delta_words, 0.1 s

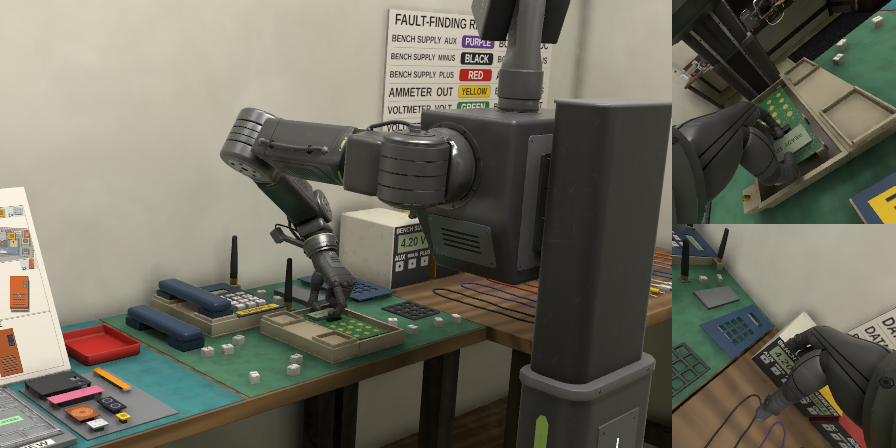R 218 359 1795, 0 100 0, -81 0 59, 81, tips 13 -10 103, 18 89 104, 3 90 105, -11 90 102, -24 88 86. L 4 501 1550, -11 99 -8, -68 -2 73, 14, tips 15 -20 91, 14 -56 92, 5 -38 53, -9 -35 47, -18 -35 43. Base. Camera 526, 1 21 98, 100 -5 0

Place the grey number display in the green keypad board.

R right 0t500500500 L right 0 tipaway 0 close 14t500496498i501506498m500500500r500500500l500500500 B500500500
